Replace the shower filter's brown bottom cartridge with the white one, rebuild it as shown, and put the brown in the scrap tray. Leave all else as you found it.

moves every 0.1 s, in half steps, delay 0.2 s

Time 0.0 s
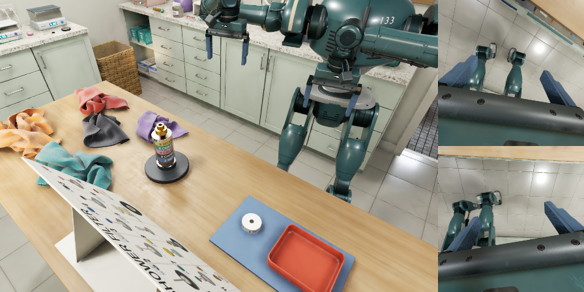C540 R506590466500600500408500538110e492566533 L581608420501600500408500539110e649557389

hold
B501499499
B503495496
B507489492
B511483488
B514478484
B516473480
B518469478
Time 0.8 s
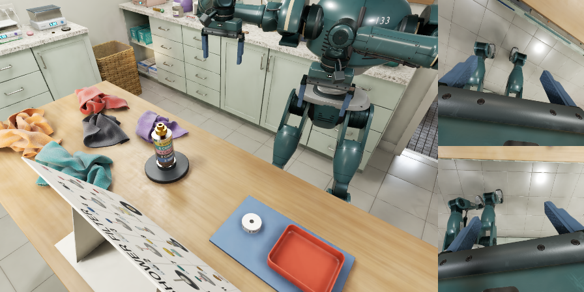C540 R499590468499600500409500541110e485566536 L573608420501600500409500541110e638557387

B520466476
B522464474
B523462472
B523462472
B523462472
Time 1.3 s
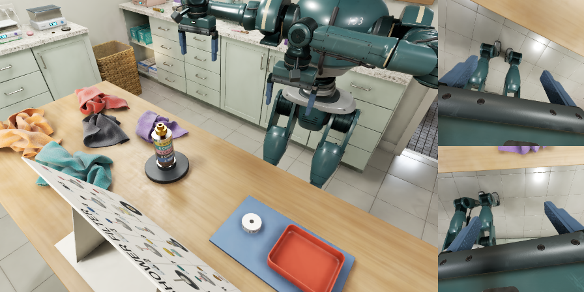C540 R477590476500600500413500549110e469566546 L546608422501600500413500549110e607557384

B522463474
B521465475
B519468477
B517472479
B515476482
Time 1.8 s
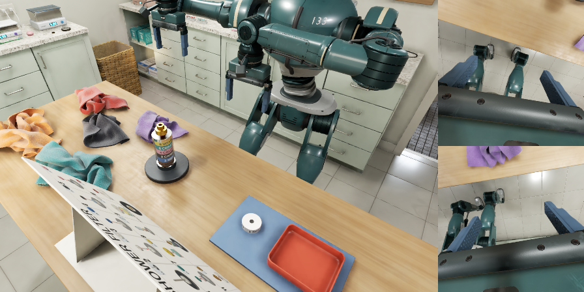C540 R453590488500600500418500557110e452566557 L517608427501600500418501557110e574557383

B512481486
B509486490
B505492494
hold
hold
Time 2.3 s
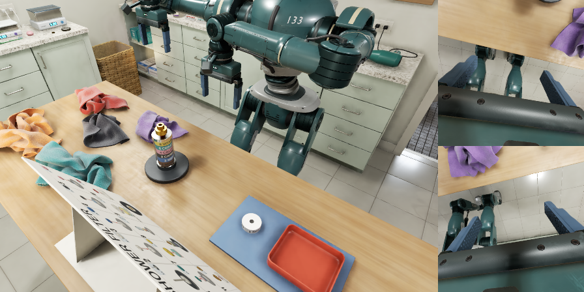C540 R441590495500600500421500561110e445566564 L501608431501600500421501562110e558557384

hold
hold
hold
R501502491500530500467 L504500488500500500470
R504502482500562500500e482520475 L509500473e509502497
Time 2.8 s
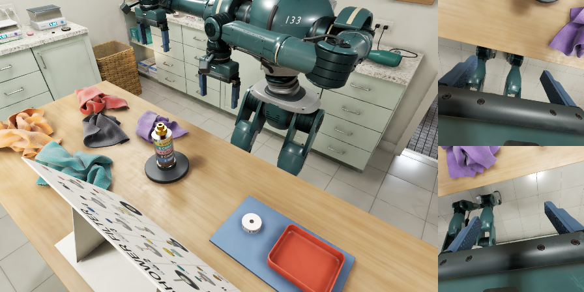C540 R441590495500600500421500561110e445566564 L501608431501600500421501562110e558557384

R505502473500574500500e481512471 L516500456e536506481
R506502470500574500500e483502470 L520500444e543504478
R507504466500578500500e479504467 L524500432
R508506452500590500500e474506452 L529500411
R512508438500602500500e470504436 L538502388
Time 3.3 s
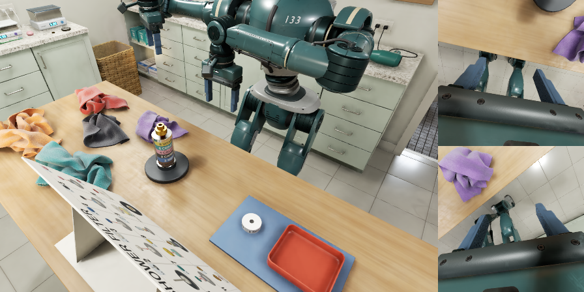C540 R442590490499600500459500591078e441569558 L503608423501600500421500562080e565558380

R516510422500608500500e469496426 L542502376
R518510415499608498500e474482424 L542500381e547504489
R517510413499608498500e481476424 L536500393498498501500
R517510413500608500500e485470423 L531498410
R516510411500608500500e489474417 L523500436499500503500
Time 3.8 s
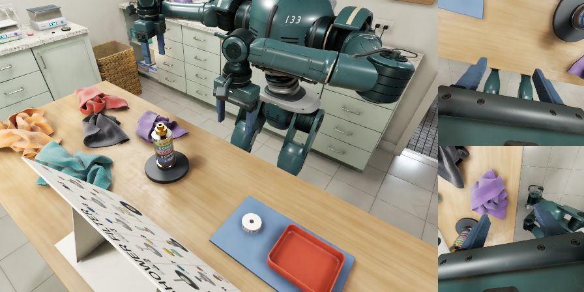C540 R445593471500600500554500584077e433567537 L514609392501600500421501562080e587560373

R516510411500610500500e493472424 L513500461
R516512411500610500500e498474424 L505500483
R517510413500608500500
R518510410500608500500
R516510411500610500500
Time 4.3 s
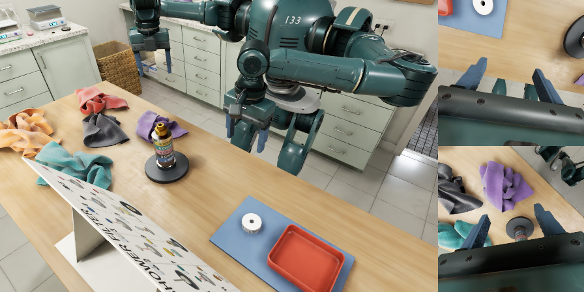C540 R450596448500600501600500502077e431560515 L518609380500600500421500562080e592560372

R517510413500608500500
R517512413500608500500
R516512411501608502500
R516510411501610502500
R516508422500608500500
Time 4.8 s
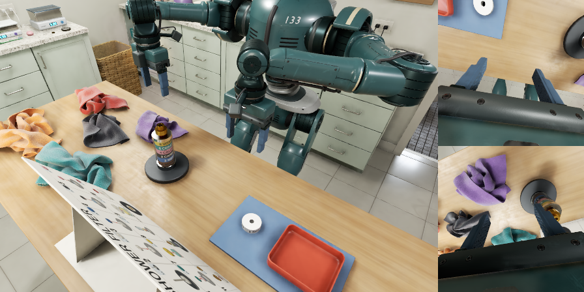C540 R454598424501600501557500418077e436558493 L518608380500600500421500562080e592560372

R513508431500608500500
R511508443500608500500
R510506452501606502500
R507504466501594502500
R504502477500576500500
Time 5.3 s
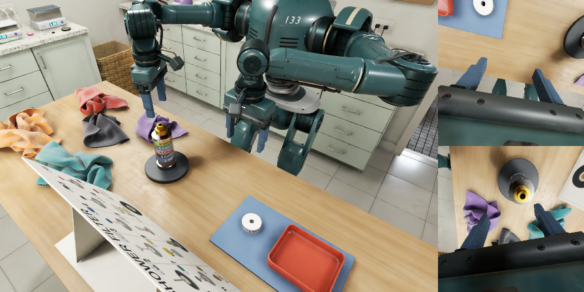C540 R458601406500600500463500407077e444557478 L518608380500600500421500562080e592560372

R502500489500542500500
R501500496
hold
hold
R500508500499506498476
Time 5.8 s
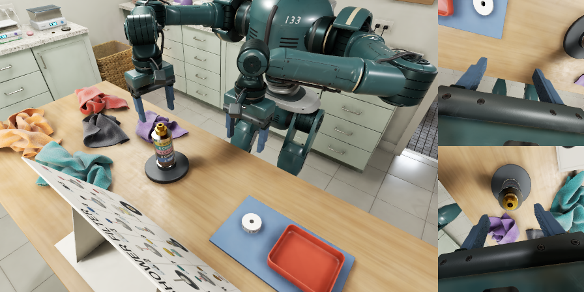C540 R458601401500600500426500432077e446557475 L518608380500600500421500562080e592560372

R502518499499512498500
R503536501500518500500
R504548501501520502475
R502548499500514500500
R499540498
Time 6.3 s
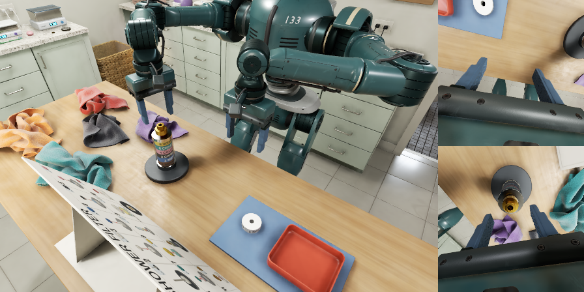C540 R459606402500600500420500440055e445560475 L518608380500600500421500562080e592560372

R498532501
R500522500500500500479
hold
R500502500
hold
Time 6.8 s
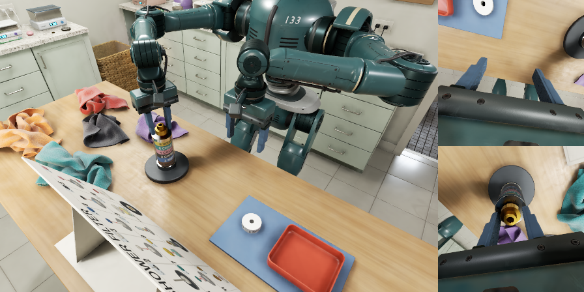C540 R459615401500600500418500443033e445564475 L518608380500600500421500562080e592560372

R500502500500492500500
R500502500500450500500
R500502500500406500500e501494502
R500502500498380501500
R500502500497374499500
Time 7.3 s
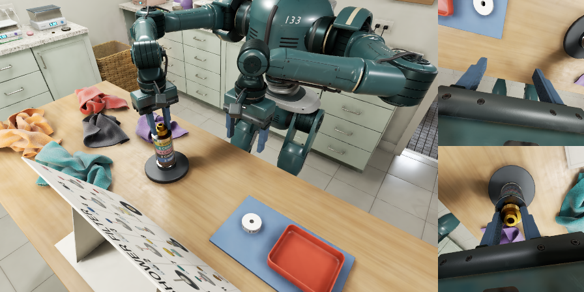C540 R459615401500600500433500426033e445563475 L518608380500600500421500562080e592560372

R500502500497376499500
R500502500498378501500
R500502500496378501500
R500502500496376499500
R500500500497376499500 L500500500
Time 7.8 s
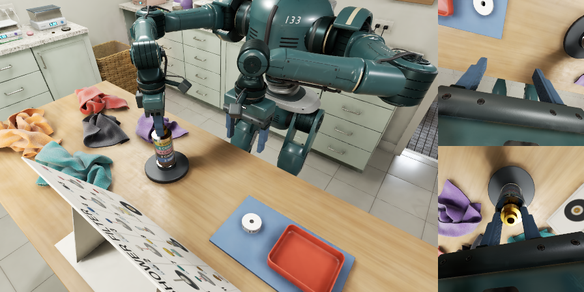C540 R459615401500600501537501407033e445564475 L518608380500600500421500562080e592560372

R501500502497376499500
R501500502497376499500
R499500503497376499500
R499500503497376499500
R499500503497378497500
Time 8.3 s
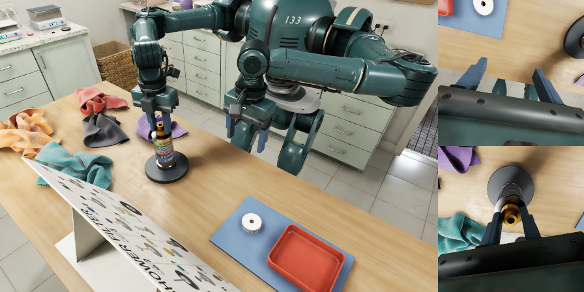C540 R459615401499600501600501492033e445564475 L518609380500600500421500562080e592560372

R499500503499378498500
R498500501499376498500
R496500501499378498500
R496500501497378499500
R496500501497376499500
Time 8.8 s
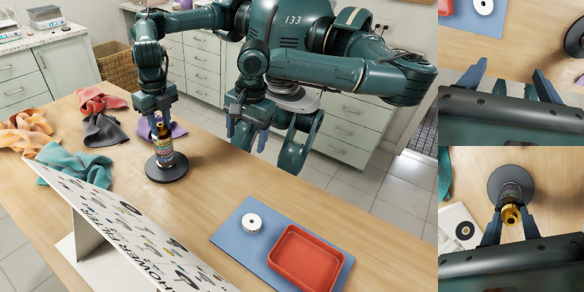C540 R459615401500600500551500586033e445565475 L518608380500600500421500562080e592560372

R496500501498378501500
R496500501496378501500
R497500499496378501500
R497500499496378499500
R497500499496376499500
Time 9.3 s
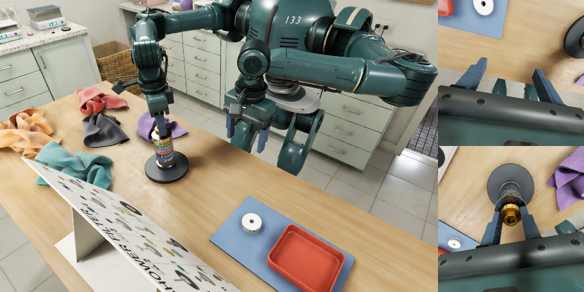C540 R459614401500600501454499589033e445565475 L518608380500600500421500562080e592560372

R497500499496378499500
R497500499497384499500
R497500499497426499500
R497500499497472499500
hold
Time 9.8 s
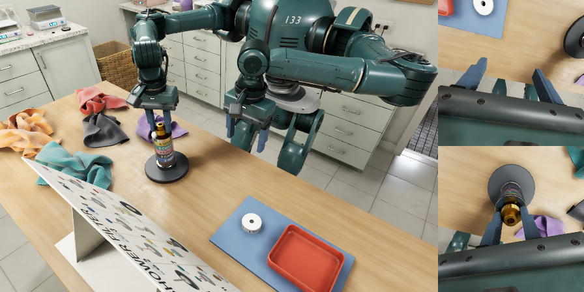C540 R459614401499600501400499493033e445566475 L518608380500600500421500562080e592560372

hold
R499500498499550498510e499492503
R499500498502600499500
R500500500502624499500
R502500499502622499500
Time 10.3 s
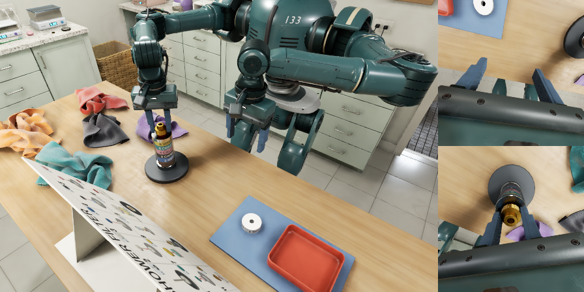C540 R459614401500600500401500511042e445565475 L518609380500600500421500562080e592560372

R500500500500622500500
R500500500502624499500
R500500500502624499500
R500500500502624499500
R500500500503624501500
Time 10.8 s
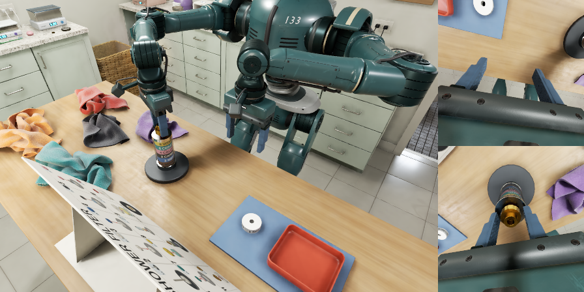C540 R459615401500600500456500590043e445564475 L518608380500600500421500562080e592560372

R500500500503624501500
R500500500500622500500
R500500500500624500500
R500500500502624499500
R500500500502624499500
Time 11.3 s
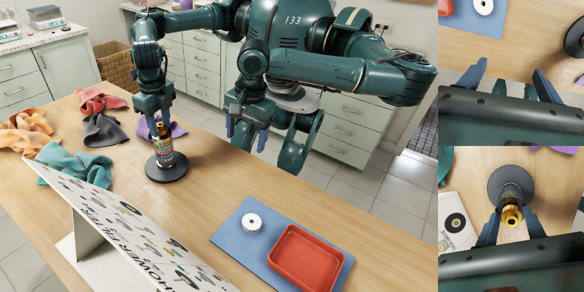C540 R459615401500600500569500572043e445564475 L518609380500600500421500562080e592560372

R500500500503624501500
R500500500503622501500
R500500500502624499500
R500500500502624499500
R500500500502624499500
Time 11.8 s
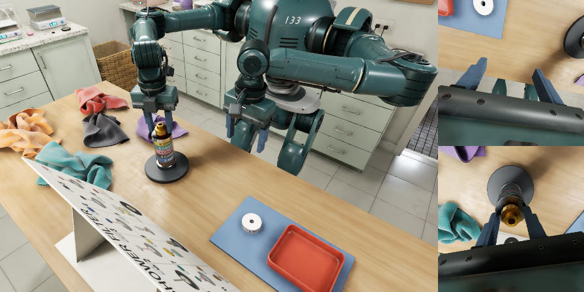C540 R459615401500600500595500469043e445564475 L518608380500600500421500562080e592560372

R500500500503622501500
R500500500503622501500
R500500500502622499500
R500500500502622499500
R500500500502614499485
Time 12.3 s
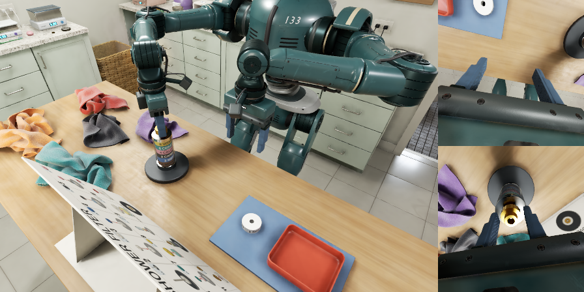C540 R459615401500600500513500401043e445564475 L518608380500600500421500562080e592560372

R500500500502570499500
R500500500500514500500
R500500500500450500500
R500500500498404501500
R500500500498382501500
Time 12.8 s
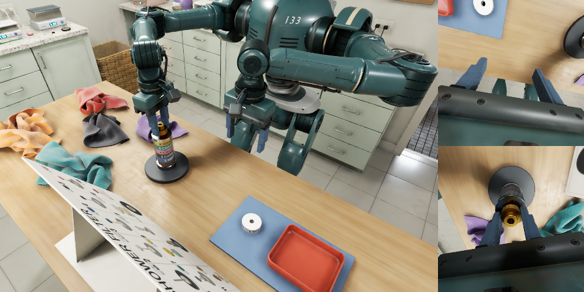C540 R459615401500600500457500410033e445564475 L518608380500600500421500562080e592560372

R500500500498376501490e501494497
R500500500498378501500
R500500500497376499500
R500500500497376499500
R500500500497378499500
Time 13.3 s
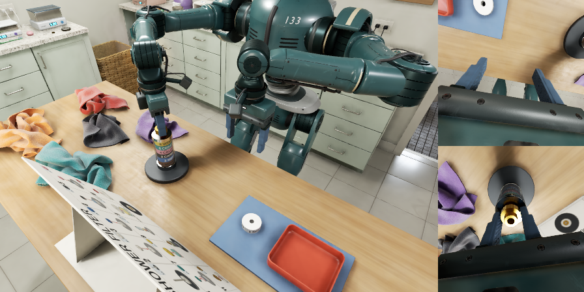C540 R459614401499600501558501419033e445563475 L518609380500600500421500562080e592560372

R498500501497378499500
R498500501497378497500
R498500501497378497500
R498500501497378497500
R498500501497378497500
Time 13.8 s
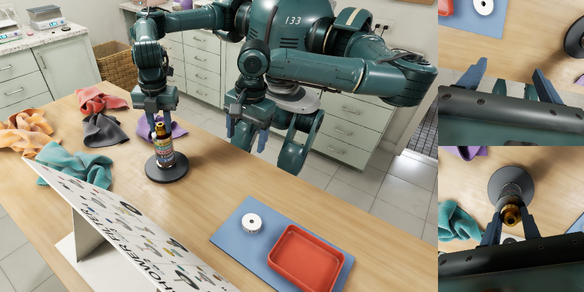C540 R459614401499600501599501516033e445564475 L518608380500600500421500562080e592560372

R498500501497378497500
R498500501497378499500
R498500501497376499500
R498500501498378501500
R498500501498378501500
